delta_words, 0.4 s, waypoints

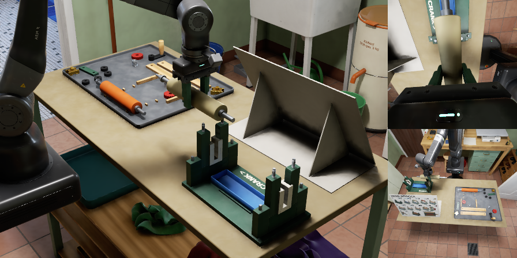R -2 677 1273, 0 100 0, -79 0 -62, 43. Base. Camera 890, -1 51 86, 100 1 0

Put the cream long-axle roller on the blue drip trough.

R right 92 up 24 near 114 tipaway 0 close 10 B500500500
